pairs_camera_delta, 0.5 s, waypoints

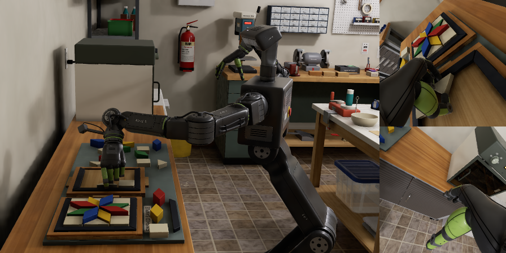R 194 -235 2321, -3 97 25, -100 -4 5, 96, tips 15 -12 123, 21 106 124, 4 106 125, -13 107 122, -28 104 102. L -262 192 1545, -3 97 23, -9 -23 97, 17, tips 17 -24 106, 17 -69 108, 6 -45 64, -10 -42 57, -22 -41 52. Base. Camera 615, 4 -97 -25

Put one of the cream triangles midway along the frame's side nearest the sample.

R: position x=+0 y=+0 z=+0 thumb thumb_x=+0 thumb_y=+0 thumb_z=+0 | L: position x=+0 y=+1 z=+0 rotation rx=+0.1 ry=+0.0 rz=+0.0 grip=+4 thumb thumb_x=+0 thumb_y=+4 thumb_z=+0 index index_x=+0 index_y=-3 index_z=+0 middle middle_x=+0 middle_y=+0 middle_z=+1 ring ring_x=+0 ring_y=+0 ring_z=+0 little little_x=+0 little_y=+0 little_z=+0 | base forward=+0 left=+0 turn_left=+0.0
